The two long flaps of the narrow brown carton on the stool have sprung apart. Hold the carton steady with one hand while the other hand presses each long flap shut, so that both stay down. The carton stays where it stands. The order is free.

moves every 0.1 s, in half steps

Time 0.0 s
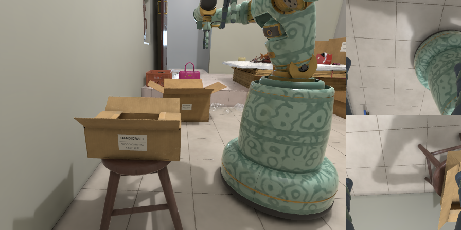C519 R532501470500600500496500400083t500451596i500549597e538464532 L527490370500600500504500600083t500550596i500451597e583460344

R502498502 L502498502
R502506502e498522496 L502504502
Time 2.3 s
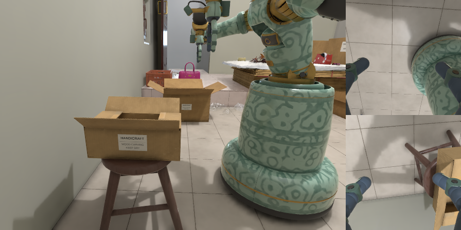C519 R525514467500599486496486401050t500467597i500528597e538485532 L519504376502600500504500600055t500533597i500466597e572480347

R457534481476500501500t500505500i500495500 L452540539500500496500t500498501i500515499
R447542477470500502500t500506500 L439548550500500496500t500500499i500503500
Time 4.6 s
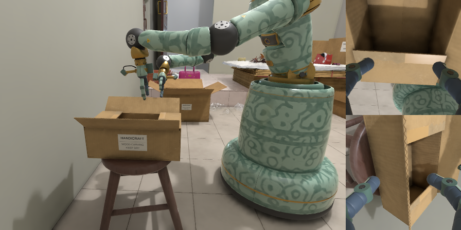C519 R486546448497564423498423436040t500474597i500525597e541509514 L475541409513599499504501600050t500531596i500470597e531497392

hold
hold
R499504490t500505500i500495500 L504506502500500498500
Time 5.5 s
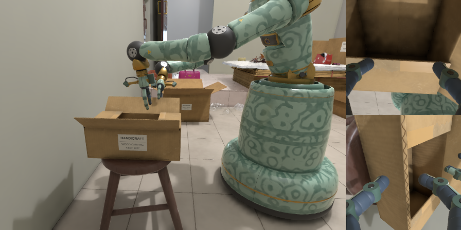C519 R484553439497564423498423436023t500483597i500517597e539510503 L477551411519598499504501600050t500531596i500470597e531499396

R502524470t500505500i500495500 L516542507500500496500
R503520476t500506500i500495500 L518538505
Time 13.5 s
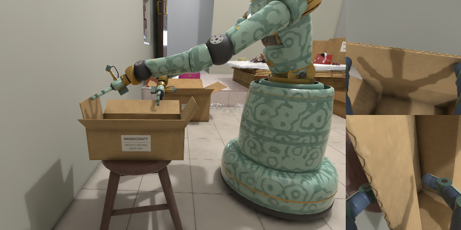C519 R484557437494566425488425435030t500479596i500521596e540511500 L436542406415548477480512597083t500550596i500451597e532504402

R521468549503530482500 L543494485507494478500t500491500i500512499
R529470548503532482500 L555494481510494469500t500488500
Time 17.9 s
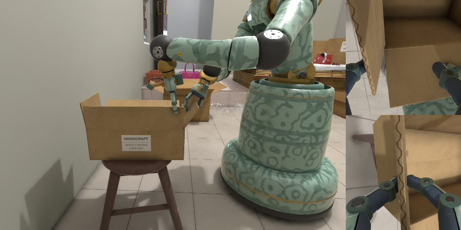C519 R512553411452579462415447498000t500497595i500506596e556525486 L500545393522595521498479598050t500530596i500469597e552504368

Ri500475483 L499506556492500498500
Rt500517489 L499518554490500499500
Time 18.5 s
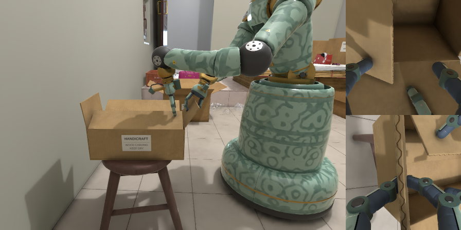C519 R512554411452579462415447498000t500497595i500505596e556525486 L499554408522597512498488599050t500530596i500469597e548510377

L501528510494500500500
L502518506496500500500
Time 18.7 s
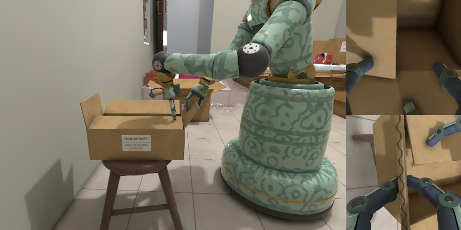C519 R512553411452579462415447498000t500497595i500505596e556525486 L499557409522597509498491600049t500530596i500470597e547511379

L502512504
L502510502
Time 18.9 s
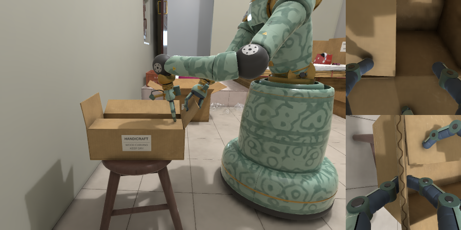C519 R512553411452579462415447498000t500497595i500505596e556525486 L499559409522597509498491600049t500530596i500470597e547511380

L502508500
hold
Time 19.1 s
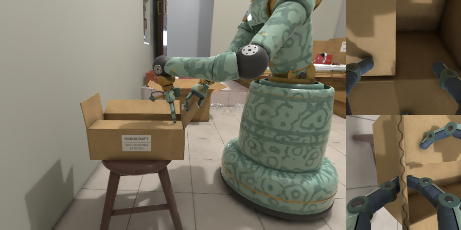C519 R512553411452579462415447498000t500497595i500505596e556525486 L499559409522597509498491600049t500530596i500470596e547511380

hold
L500484506496500500500
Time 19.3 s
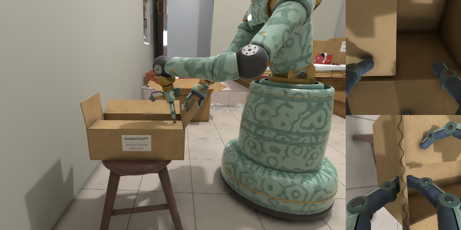C519 R512553411452579462415447498000t500497595i500505596e556525486 L499560409522597508498492600049t500530596i500470596e547511380

L499464516490498501500i500499501
L496444532484498499500
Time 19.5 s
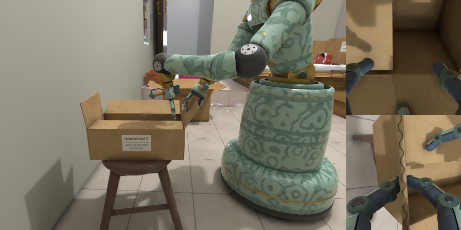C519 R512553411452579462415447498000t500497595i500505596e556525486 L499556411522597505497495600049t500530596i500470597e546511380

L495434550482500499500e460474528
L496438574478500499500e448462539
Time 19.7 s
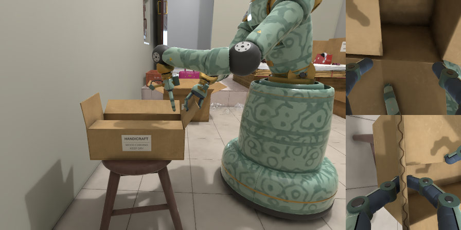C519 R512553411452579462415447498000t500497595i500505596e556525486 L498549416522597499497502600050t500530596i500469597e542508383

L501452590478500499500e443460553
L503478592478500499500e450468563
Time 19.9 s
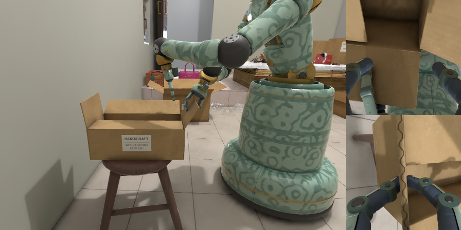C519 R512554411452579462415447498000t500497595i500505596e557525486 L498544425523597490497511599050t500530596i500469597e536504388

L505502586482500499500e460476570
L504524568486500501500e476492568
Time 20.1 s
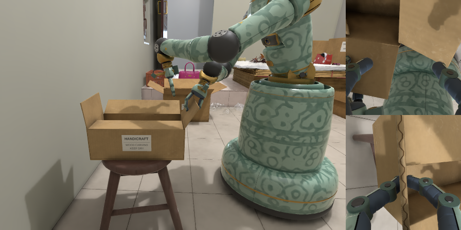C519 R512554411452579462415447498000t500497595i500505596e556525486 L498544432523596485497517599050t500530596i500469597e532501396

L503538548490500501500
L501544522
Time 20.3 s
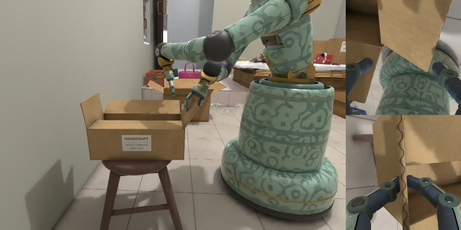C519 R512553411452579462415447498000t500497595i500505596e556525486 L499547439523595480497521598050t500530596i500469597e531502402

L502542500498500500500
L503524480
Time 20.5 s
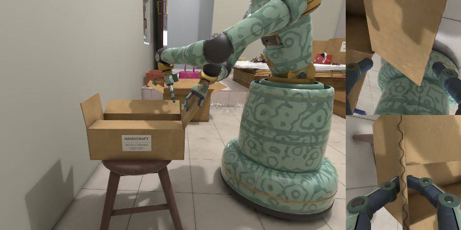C519 R512553411452579462415447498000t500497595i500505596e556525486 L498553440523595478497523597050t500530596i500469597e531504403

L504500470
L502476466
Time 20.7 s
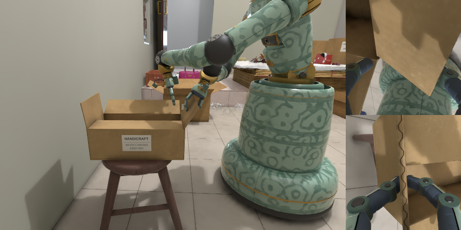C519 R512553411452579462415447498000t500497595i500505596e556525486 L499554437523595478497523597051t500531596i500469597e532504401

L502462466
R500498502 L502462460
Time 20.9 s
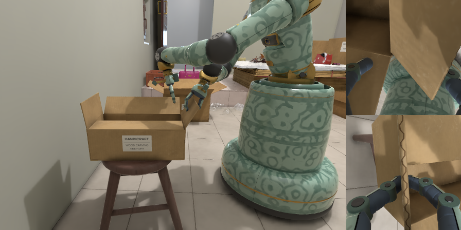C519 R512553411452579462415447498000t500497595i500505596e556525486 L499550433523595478497523597051t500531596i500469597e532503397

L503466454
L503476448504500500500
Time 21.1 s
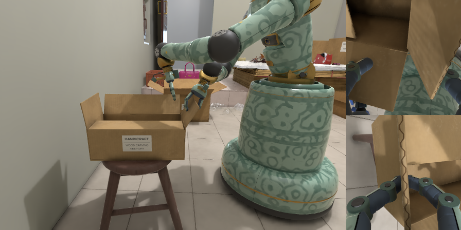C519 R512553411452579462415447498000t500497595i500505596e556525486 L499547428523595478497523597051t500531596i500469597e533502392

L505488444506500500500t500499501
L505502442508500500500e517492453
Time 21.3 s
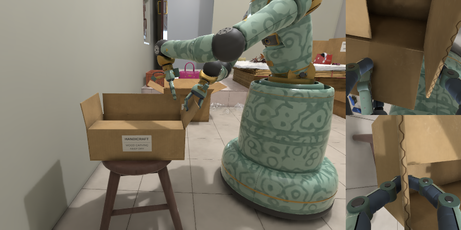C519 R512553411452579462415447498000t500497595i500505596e556525486 L499545422523595481497520598051t500531596i500469597e535501387

L503514442508500502500e519494457
L503528448508500502500e520502467
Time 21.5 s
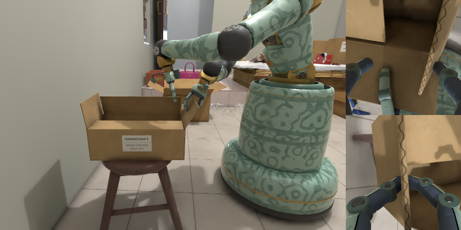C519 R512553411452579462415447498000t500497595i500505596e556525486 L499547416523596484497517598051t500531597i500469597e537500381

L503536456510500499500
L502540468510500499500
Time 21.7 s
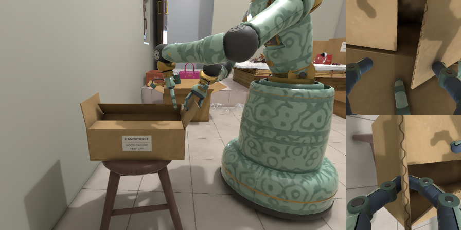C519 R512553411452579462415447498000t500497595i500505596e556525486 L499551411523597487497514599050t500530597i500469597e540501378

Rt500516489i500475482 L503538480508500502500
L501530490506500502500
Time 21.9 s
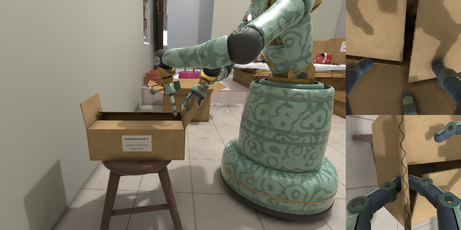C519 R512553411452579462415447498000t500497595i500505596e556525486 L500556408523597491497510599050t500530597i500469597e541502377

L502520496t500500499
L502512500
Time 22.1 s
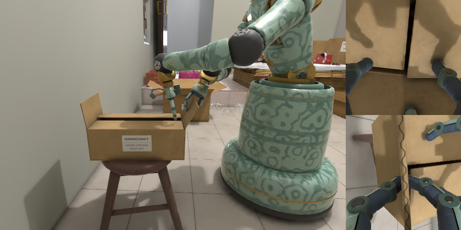C519 R512553411452579462415447498000t500497595i500505596e556525486 L500558408522597492497509600050t500530597i500469597e542503377

L502510500t500501499
hold
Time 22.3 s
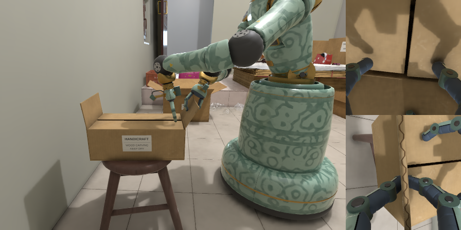C519 R512553411452579462415447498000t500497595i500505596e556525486 L500559408523597492497509600050t500530596i500469597e542503378

hold
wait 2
L500500502
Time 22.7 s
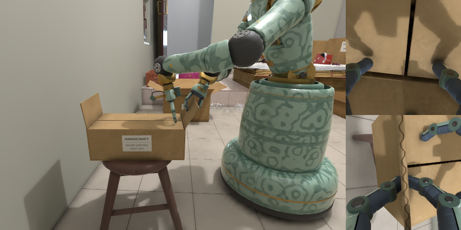C519 R512553411452579462415447498000t500497595i500505596e556525486 L500560408522597492497509600050t500530596i500469597e542503378

L498500502
L498500502
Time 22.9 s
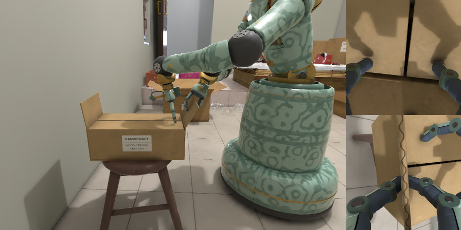C519 R512553411452579462415447498000t500497595i500505596e556525486 L499560408522597492497509600050t500530596i500469597e542504378

Lt500502501
hold
hold
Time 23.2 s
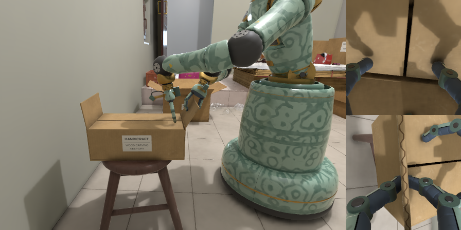C519 R512553411452579462415447498000t500497595i500505596e556525486 L499560408522597492497508600050t500530596i500469597e542503378

L496484504500498506500
L492466506501498514500t500510500i500494499
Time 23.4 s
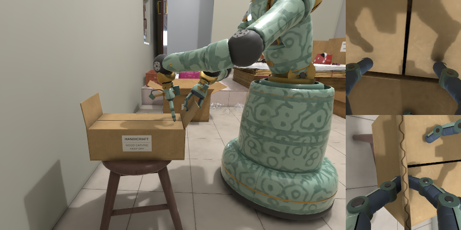C519 R512553411452579462415447498000t500497595i500505596e556525486 L498558408520598493496508600052t500532597i500469597e542503378

L484450507499498524500t500517500i500482500
L476444505496496530500i500482500
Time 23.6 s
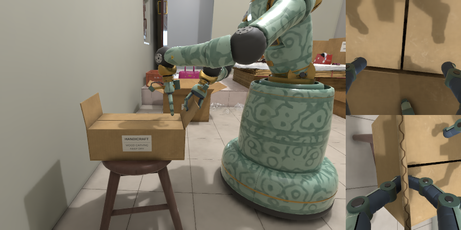C519 R512553411452579462415447498000t500497595i500505596e556525486 L497554409513599493496508600064t500539597i500464597e542502375

L468448500492496535500t500511499
L460456494492496537500
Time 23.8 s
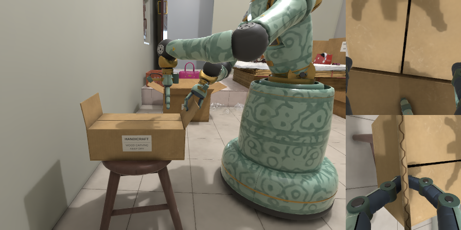C519 R512553411452579462415447498000t500497595i500505596e556525486 L492547409497599490492510599083t500548596i500451597e542500374

L453464491492496537500t500502500
L447470489492496535500e492486498
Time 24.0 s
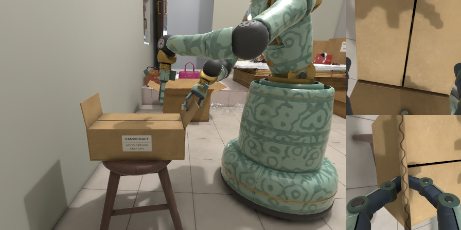C519 R512553411452579462415447498000t500497595i500505596e556525486 L486544407484598487489512599083t500550596i500450597e542499373

L443476485492498535500e490488503
L441480481492498537500e492494504
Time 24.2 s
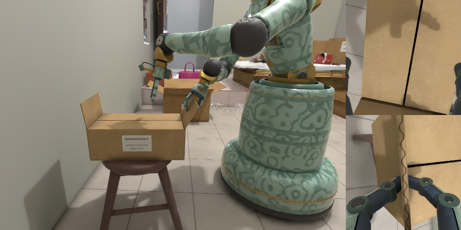C519 R512553411452579462415447498000t500497595i500505596e556525486 L479541405471594484487513598083t500550597i500450597e541497373

L439484480492500537500e492498508
L435488482492500537500e491500513
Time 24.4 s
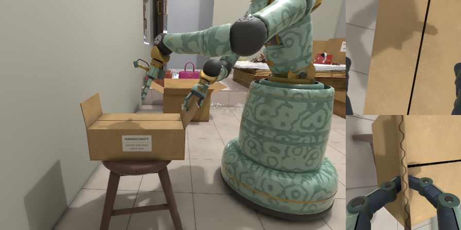C519 R512553411452579462415447498000t500497595i500505596e556525486 L472540403459589481485514598083t500550597i500450597e541497373

L433490482492500537500
L431492482492500537500
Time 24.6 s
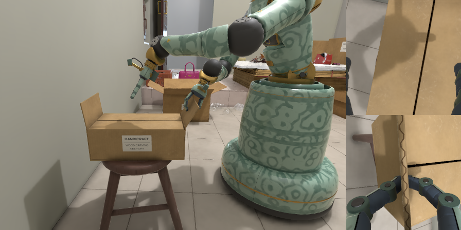C519 R512553411452579462415447498000t500497595i500505596e556525486 L466539402450584479483514598083t500550597i500450597e540497375

L431492484494500536500
L431492488494502536500
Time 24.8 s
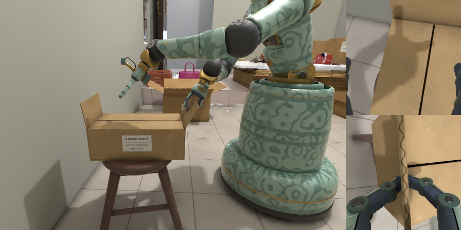C519 R512553411452579462415447498000t500497595i500505596e556525486 L456538399436574477481514597083t500550597i500450597e539498377

L433492490492500535500
L434492494494498534500
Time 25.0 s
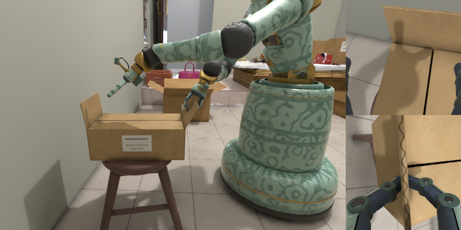C519 R512553411452579462415447498000t500497595i500505596e556525486 L449537398428564475479514597083t500550597i500450597e537499381

L436492498494496532500
L440494500494494528500
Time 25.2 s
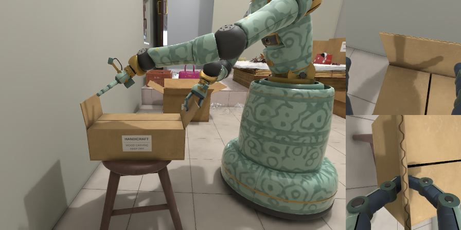C519 R512553411452579462415447498000t500497595i500505596e556525486 L441537398421555473476514596083t500550597i500450597e534499386

L454500501495496520500
L468506500497498514500
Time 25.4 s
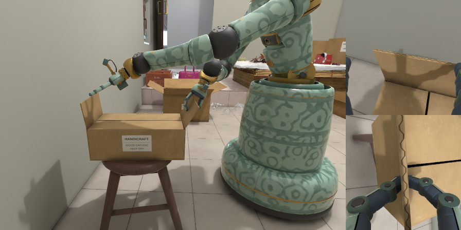C519 R512553411452579462415447498000t500497595i500505596e556525486 L437537398418550471474513596083t500550597i500450597e531499393

L476510499
L484510501500500504500
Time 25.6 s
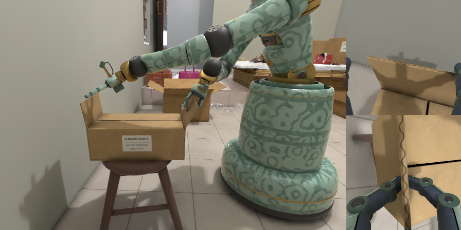C519 R512553411452579462415447498000t500497595i500505596e556525486 L434539398417548471473513596083t500550597i500450597e529498399

hold
hold
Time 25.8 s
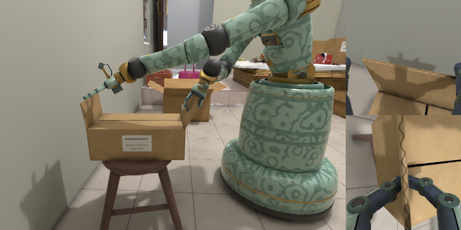C519 R512553411452579462415447498000t500497595i500505596e556525486 L433539398417547471474512596083t500550597i500450597e528497404

hold
hold
L512500501500500494500
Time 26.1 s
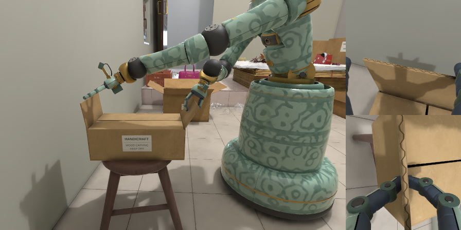C519 R512553411452579462415447498000t500497595i500505596e556525486 L433539398417547471474512596083t500550597i500450597e528497403

L520502503501500486500
L526504502501500478500
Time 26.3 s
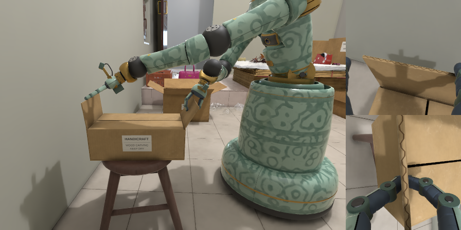C519 R512553411452579462415447498000t500497595i500505596e556525486 L434540398419551471474513596083t500550597i500450597e529498401

L534508502502502472500
L540520500506506470500e508500467
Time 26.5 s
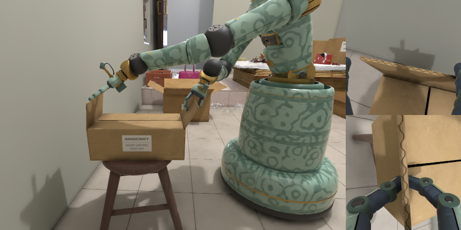C519 R512553411452579462415447498000t500497595i500505596e556525486 L437541398424559472476515596083t500550597i500450597e530498397

L540532500508510471500e510502469
L538540500515516479500
